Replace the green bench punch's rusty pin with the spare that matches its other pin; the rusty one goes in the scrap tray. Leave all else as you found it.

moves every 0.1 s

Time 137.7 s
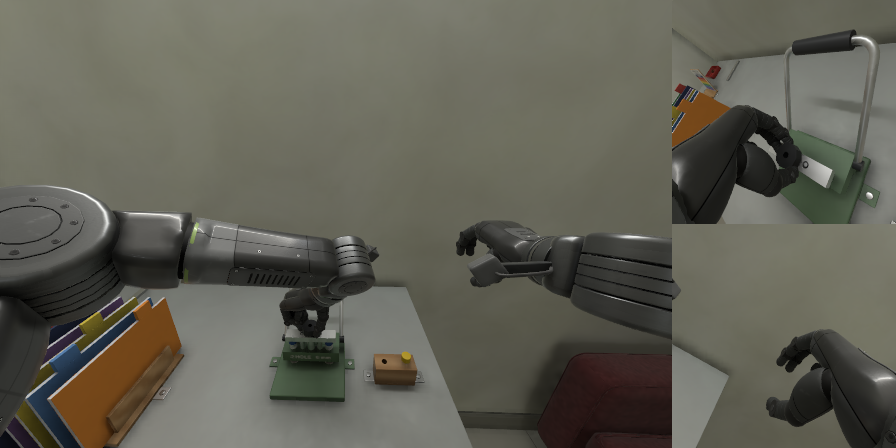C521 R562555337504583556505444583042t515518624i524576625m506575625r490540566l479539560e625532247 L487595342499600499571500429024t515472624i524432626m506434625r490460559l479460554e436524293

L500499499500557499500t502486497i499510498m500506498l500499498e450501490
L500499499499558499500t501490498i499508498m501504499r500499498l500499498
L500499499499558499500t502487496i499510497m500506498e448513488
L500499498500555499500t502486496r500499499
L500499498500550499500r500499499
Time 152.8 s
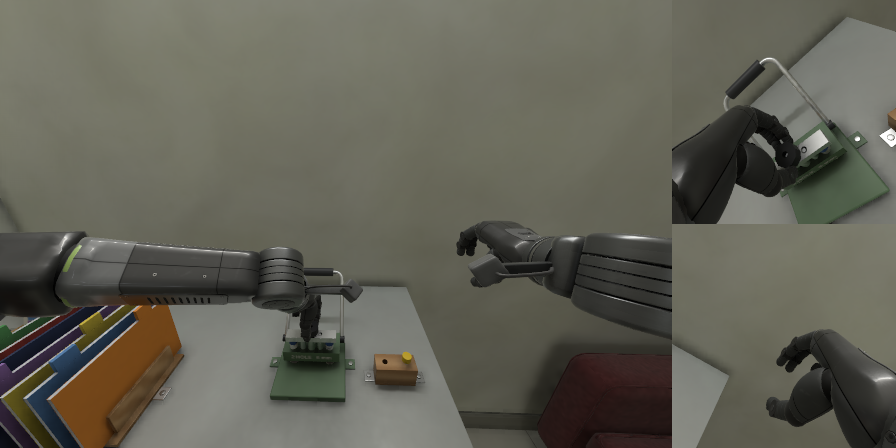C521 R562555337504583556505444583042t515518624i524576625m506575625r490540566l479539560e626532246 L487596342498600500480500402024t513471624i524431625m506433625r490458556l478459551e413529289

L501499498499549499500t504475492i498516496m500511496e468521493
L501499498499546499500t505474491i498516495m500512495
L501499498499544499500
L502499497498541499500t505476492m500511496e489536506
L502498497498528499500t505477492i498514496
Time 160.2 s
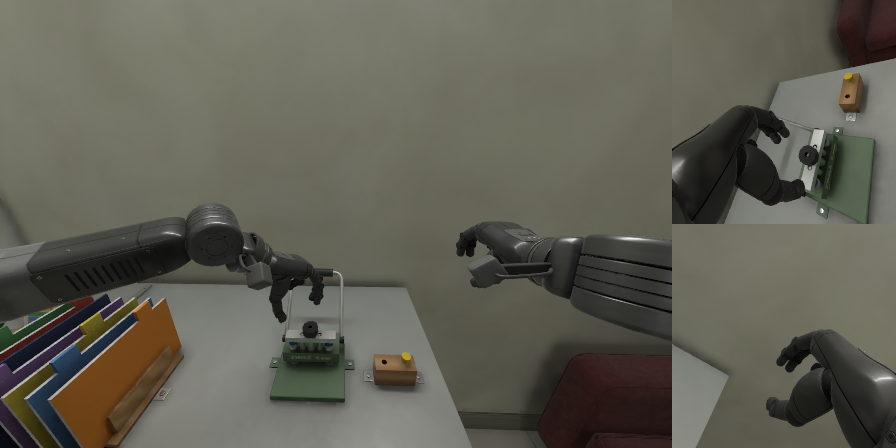C521 R562555337504583556505444583042t515518624i524576625m506575625r490540566l479539560e625532247 L481578340504600509424509435059t515490624i524416625m506416625r490459565l479460559e393539281

L480485489509484494500l500501501
L481486489509484495500
L481486489509485495500
L481486489509485495500
L481486489509485495500e485499480
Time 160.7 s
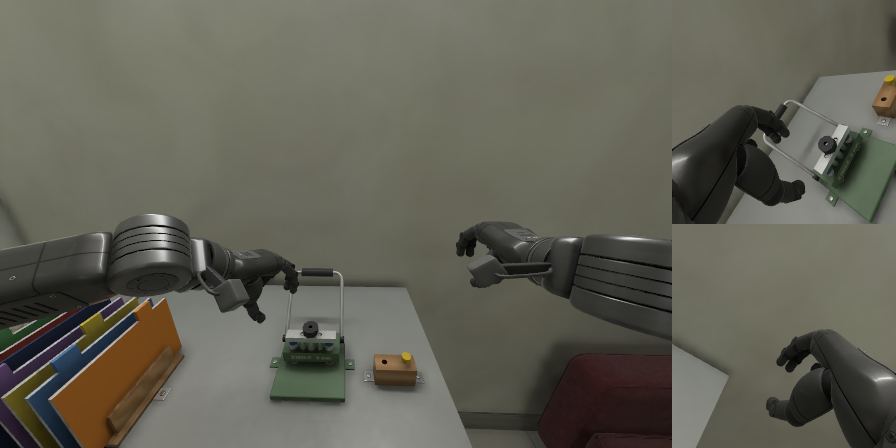C521 R562555337504583556505444583042t515518624i524576625m506575625r490540566l479539560e625532247 L472571336509596526446527420060t515491624i524416625m506416625r490460566l478461559e383539270

L482485489509485494500
L482486489509484494500
L482485489509484494500
L482486489509485495500
L482487490508486495500
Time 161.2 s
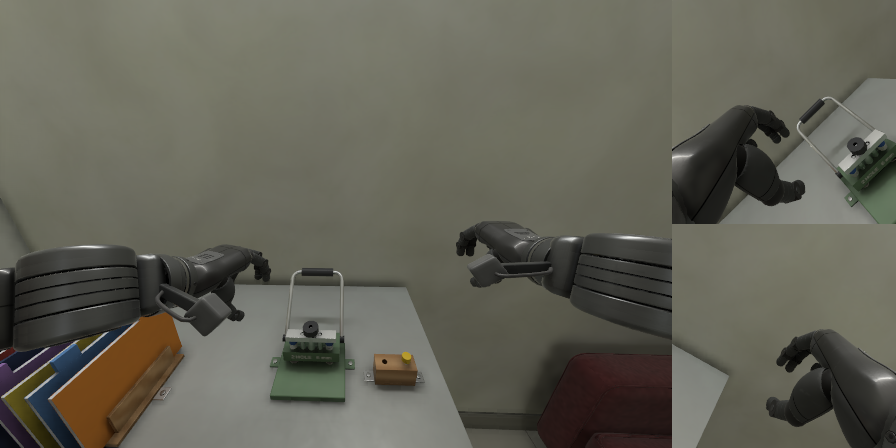C521 R562555337504583556505444583042t515518624i524576625m506575625r490540566l479539560e626532247 L463565332510590542470543415060t515491624i524416625m506416625r490460566l478461559e377540262

L484488491507487496500
L488490493506489497500
L492493494504492498500
L496496496502496499500
hold
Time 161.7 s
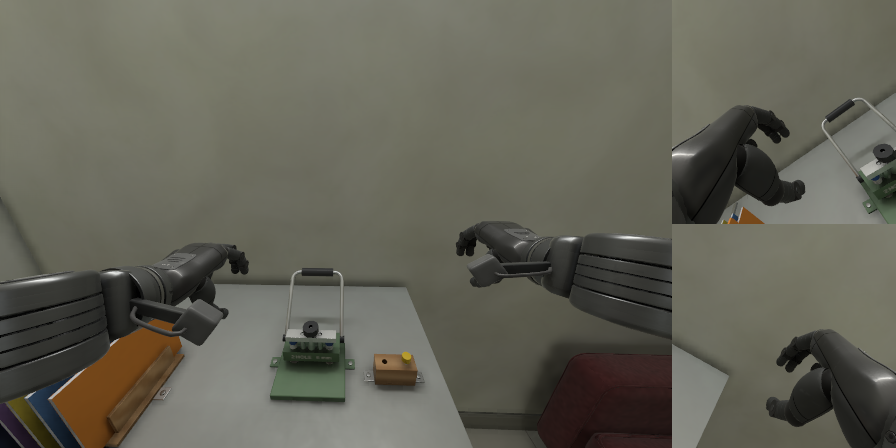C521 R562555338504583556505444583042t515518624i524576625m506575625r490540566l479539560e625532247 L457560329506585553489553416060t515491624i524416625m506416625r490460566l478461559e375540259

hold
hold
hold
hold
hold
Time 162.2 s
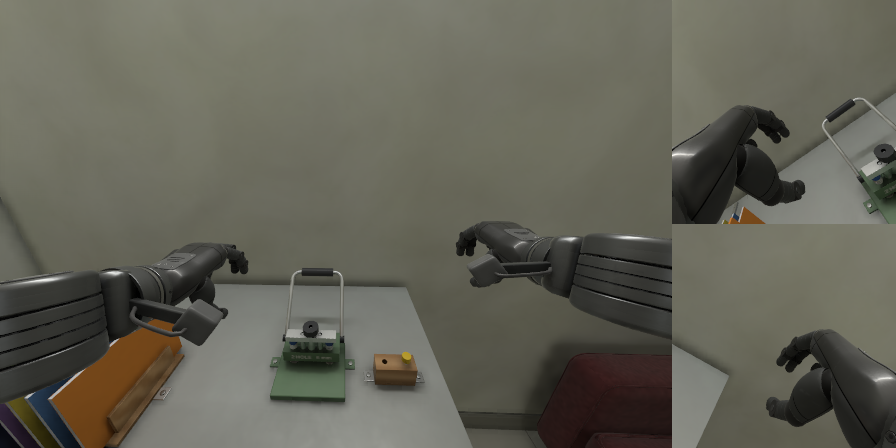C521 R562555337504583556505444583042t515518624i524576625m506575625r490540566l479539560e625532247 L457560329506585553489553416060t515491624i524416625m506416625r490460566l478461559e375540259

hold
hold
hold
hold
hold
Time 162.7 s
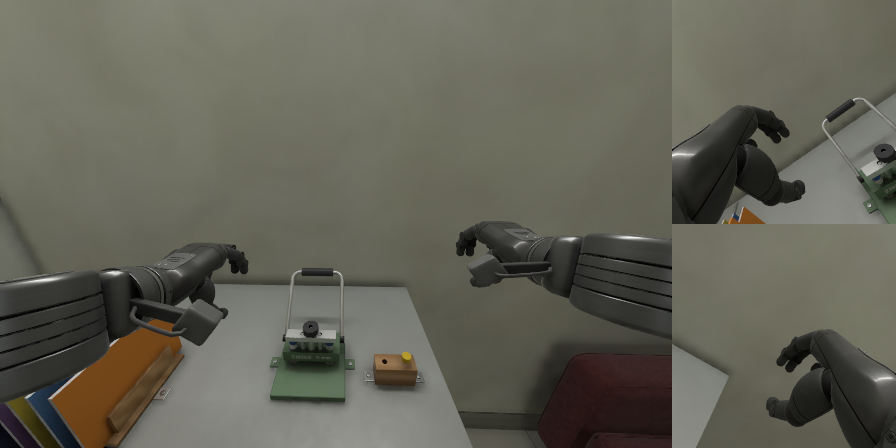C521 R562555337504583556505444583042t515518624i524576625m506575625r490540566l479539560e625532247 L457560329506585553489553416060t515491624i524416625m506416625r490460566l478461559e375540260

done
